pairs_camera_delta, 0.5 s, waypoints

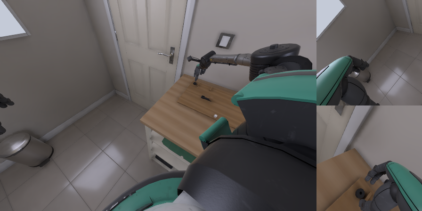R 292 -218 816, -3 68 74, 24 -71 66, 43, tips 15 18 125, 24 76 126, 6 76 126, -10 40 66, -22 39 59. L -440 27 299, -2 68 74, 60 60 -53, 96, tips 15 12 123, 21 -106 124, 4 -106 125, -13 -107 122, -28 -104 102. Base. Head -37 46. Camera 527, 2 -68 -74

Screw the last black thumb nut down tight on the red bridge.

R: position x=+6 y=+11 z=+21 rotation rx=+0.6 ry=-0.7 rz=-0.5 grip=+1 thumb thumb_x=+0 thumb_y=+0 thumb_z=+0 index index_x=+0 index_y=+0 index_z=+0 ring ring_x=+0 ring_y=+0 ring_z=-1 little little_x=+0 little_y=+0 little_z=+0 | L: position x=+0 y=+0 z=+0 | base forward=+0 left=+0 turn_left=+0.0 | head pan=-0.1 tilt=-0.1
